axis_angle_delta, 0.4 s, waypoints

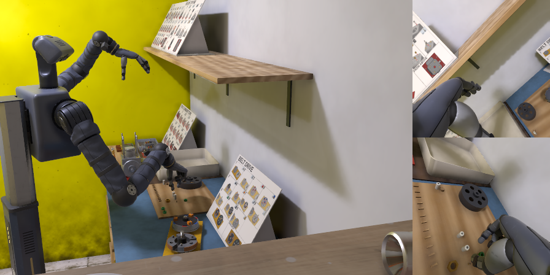R 523 -166 878, 0 0 -100, 95 30 0, 12, tips 15 28 124, 15 66 126, 6 43 75, -10 40 66, -21 39 59. L 470 71 1373, 25 -6 -97, -85 46 -24, 96, tips 15 12 123, 21 -106 124, 4 -106 125, -13 -107 122, -28 -104 102. Camera -461 -1789 1609, 56 79 -26, 81 -58 -1

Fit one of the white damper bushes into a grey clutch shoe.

right position: 0.5 0.5 -1.4; rotation: -0.12 -0.15 -0.98 2.5; gripper: 1.2; index: 0.0 0.0 0.0; middle: 0.0 0.1 0.0; little: 0.0 0.0 0.0
left position: -0.1 -0.1 0.0
